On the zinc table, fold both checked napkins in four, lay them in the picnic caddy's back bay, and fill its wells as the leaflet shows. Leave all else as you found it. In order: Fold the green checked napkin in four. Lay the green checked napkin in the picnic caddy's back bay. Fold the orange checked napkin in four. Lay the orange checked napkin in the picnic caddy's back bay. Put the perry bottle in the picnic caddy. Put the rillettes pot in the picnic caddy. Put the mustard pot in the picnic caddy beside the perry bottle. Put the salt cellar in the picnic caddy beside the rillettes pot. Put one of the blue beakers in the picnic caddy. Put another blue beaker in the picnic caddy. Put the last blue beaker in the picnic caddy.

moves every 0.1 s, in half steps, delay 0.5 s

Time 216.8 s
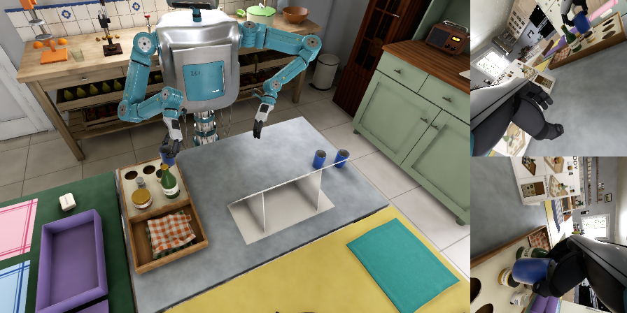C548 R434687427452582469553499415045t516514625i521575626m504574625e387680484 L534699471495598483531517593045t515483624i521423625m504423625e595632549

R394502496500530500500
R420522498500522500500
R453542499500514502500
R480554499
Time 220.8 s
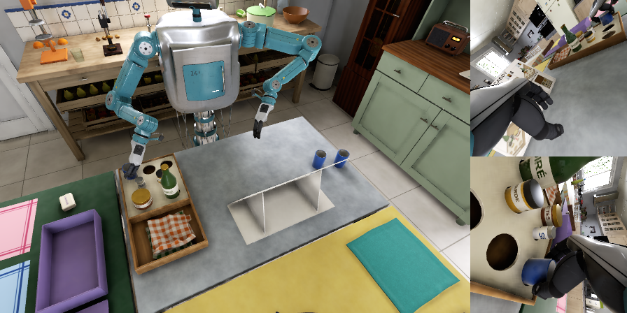C548 R392715426443582494511500401051t515511624i521577625m504576625e365681505 L534699471495598483531517593045t515483624i521423625m504423625e595632549

hold
hold
R500476498t500496500i500505500m500505500 L500500475502496499500t500505500i500495500m500495500
R502448499 L498502448506494499500t500511500i500489500m500489500
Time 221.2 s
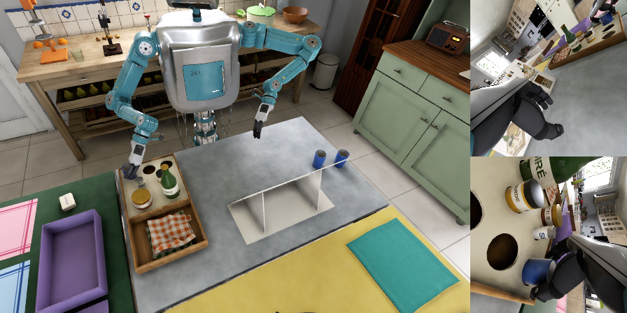C548 R392715426443582494511500401066t515505625i521586626m504586625e365681505 L534699471495598483531517593045t515483624i521423625m504423625e595632549

R520430503503496497500 L498504421509490498500t500515500i500486500m500485500
R541428510503492495500 L498506403511488498500t500511500
R572448519506486491500e526502469 L496504392511486498500e458492400
R595476524509480488500 L497504390511484496500e451488402
R605490527509478486500 L496502392511484496500e445488409
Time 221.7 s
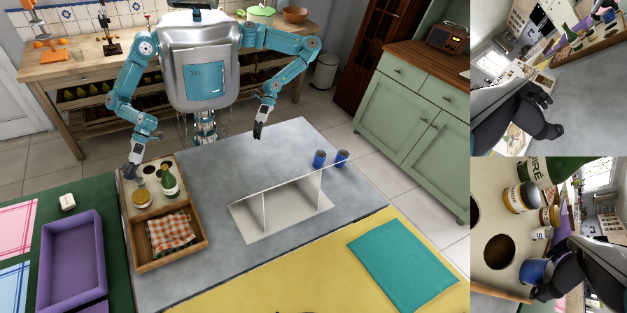C548 R392712426443582493511500401071t515504625i521590626m504590625e365681504 L534699468495599484530516594050t515486624i521420625m504421625e595632547

R607494525508478483500 L497504399509486498500
R610494524508478483500 L499502418507490497500
R610494524510478484500 L500502440505492497500
R608496519509478486500 L501502467
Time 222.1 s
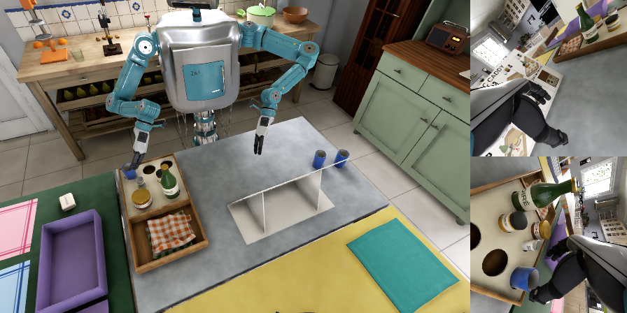C548 R403699429448585492519502402076t515502625i521592626m504592625e368680499 L533700448497600492521508597075t515498624i521409625m504408625e589632529

R609498515509478486500 L500502490
R610498513508478483500
R610500511508478483500 L500500500500500500500
R610502505508478483500 L500500500
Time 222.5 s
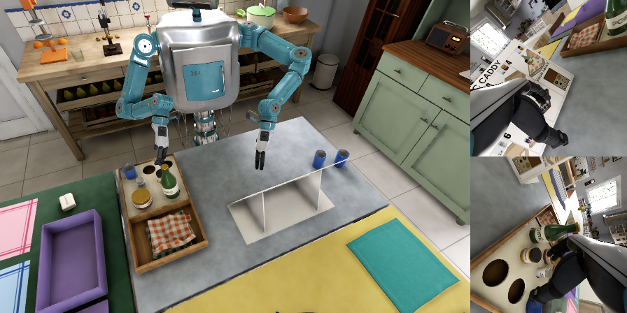C548 R429698434461591490537506407076t515502625i521592626m504592625e383685493 L533700427500600500512500599076t515499624i521408625m504407625e575630510

R610502503510478484500e560492481
R609502499508478483500e545478465
R610504497508478483500e532466452
R610506497508478483500e530460450
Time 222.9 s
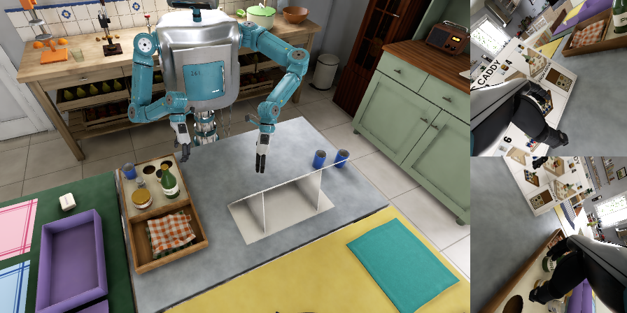C548 R453698437472596490552506415076t515502625i521592626m504592625e398687490 L533701426500600500511500599076t515499624i521408625m504407625e574631509

R608506496508478483500e543466465
R606506496508478483500
R603506497508480483500
R585504497507484487500
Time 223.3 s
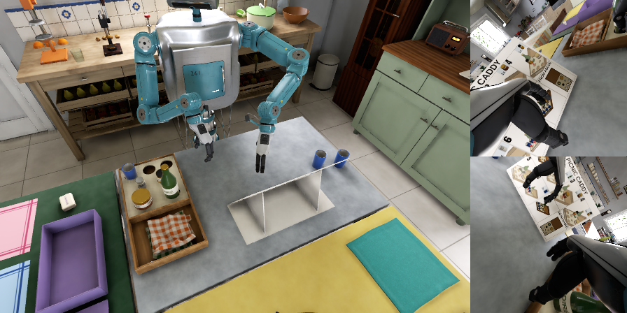C548 R477699437484598493566505425076t515502625i521592626m504592625e409682483 L533701426500600500511500599076t515499624i521408625m504407625e574631509

R561502496505488489500
R531502497
hold
hold
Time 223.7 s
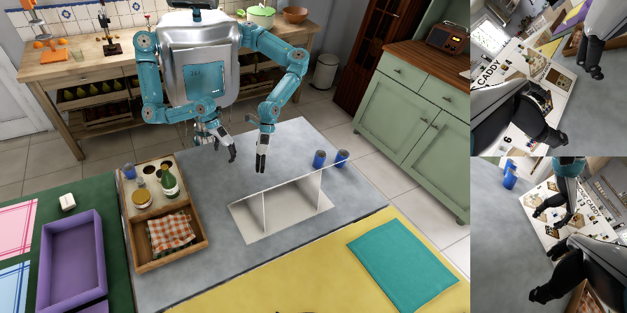C548 R500700437495600498577502436076t515502625i521592626m504592625e420676478 L533701426500600500511500599076t515499624i521408625m504407625e574631509

R498500500500500500500
hold
hold
hold
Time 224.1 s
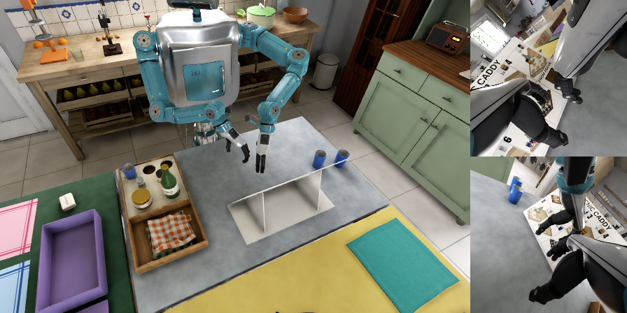C548 R509701437500600500580500440076t515502625i521592626m504592625e426675478 L533701426500600500511500599076t515499624i521408625m504407625e574631509

L502500500
hold
L502500500
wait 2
B500501501
B504507508
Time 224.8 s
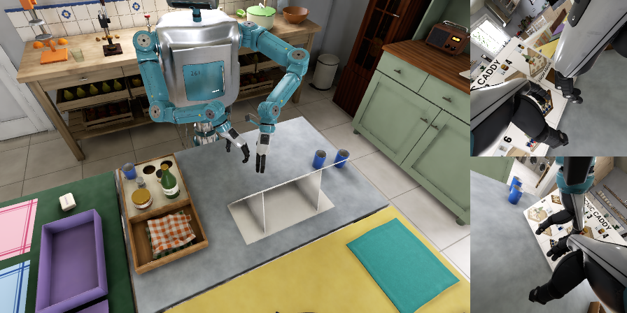C548 R509701437500600500580500440076t515502625i521592626m504592625e426675478 L533701426500600500511500599076t515499624i521408625m504407625e574631509

B510517521
B517529535
B522540547
B526548555
B528552560
B528553562
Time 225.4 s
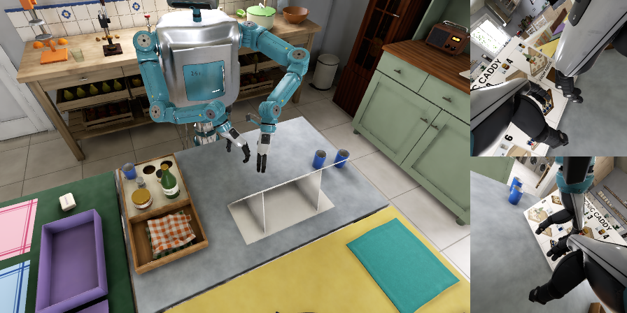C548 R512700437500600500581500442076t515502625i521592626m504592625e432675476 L537700427501600500510500600076t515499624i521408625m504407625e579631511

B527551561
B524545555
B520537545
B515527533
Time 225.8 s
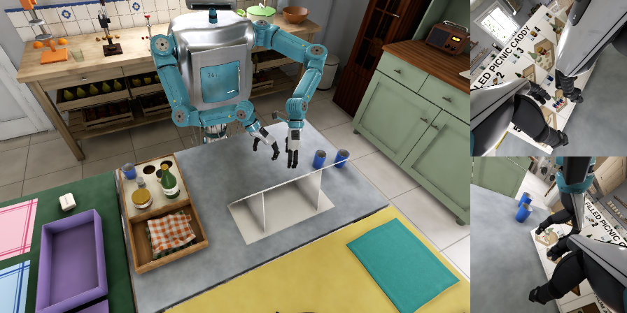C548 R545701441500600500588500452076t515502625i521592626m504592625e457675470 L571701434500600500497500600076t515499624i521408625m504407625e599631522

B509516519
hold
hold
hold
